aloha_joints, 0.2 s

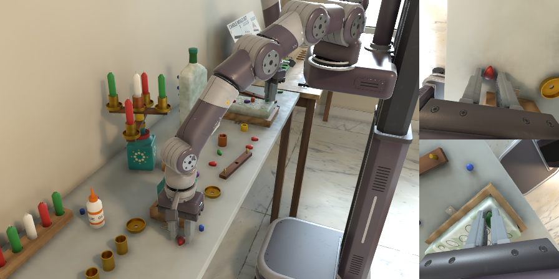R joints -14 41 36 116 0 -14 -46, 293 -128 80, 0 0 -100, -87 50 0, 13. L joints 62 83 15 39 0 43 -149, 304 653 21, 0 0 -100, 100 6 0, 28. Torso joints 812. Base. Camera -3 1253 659, 32 -81 -49, -92 -38 2
[1.088, 1.450, 0.257, 0.676, 0.001, 0.757, -2.601, 0.29, -0.250, 0.718, 0.635, 2.023, -0.001, -0.240, -0.795, 0.14, 0.812, 0.000, 0.000, 0.000]

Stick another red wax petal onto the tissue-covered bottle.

[1.089, 1.479, 0.250, 0.657, 0.001, 0.750, -2.601, 0.29, -0.252, 0.739, 0.644, 2.007, -0.002, -0.257, -0.793, 0.09, 0.812, 0.000, 0.000, 0.000]
